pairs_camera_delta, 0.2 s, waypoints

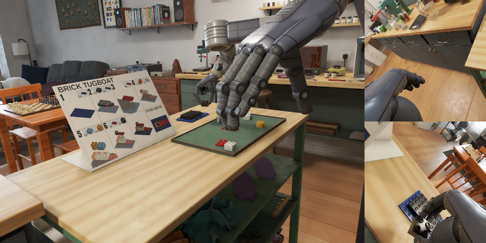R 110 -94 1352, 6 96 28, -96 -2 29, 27, tips 15 26 124, 23 68 125, 6 68 125, -10 42 56, -22 42 51. L 111 -14 374, 6 96 29, 96 -13 23, 96, tips 15 12 123, 21 -106 124, 4 -106 125, -13 -107 122, -28 -104 102. Base. Camera 396, -6 -96 -29

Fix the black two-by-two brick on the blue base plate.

R: position x=-13 y=-5 z=+43 rotation rx=+1.0 ry=+8.0 rz=+2.8 grip=-15 thumb thumb_x=+1 thumb_y=+13 thumb_z=-2 index index_x=-1 index_y=-6 index_z=-1 middle middle_x=+0 middle_y=-7 middle_z=-2 ring ring_x=+0 ring_y=+0 ring_z=+0 little little_x=+0 little_y=+0 little_z=+0 | L: position x=+0 y=+0 z=+0 rotation rx=+0.1 ry=+0.0 rz=+0.0
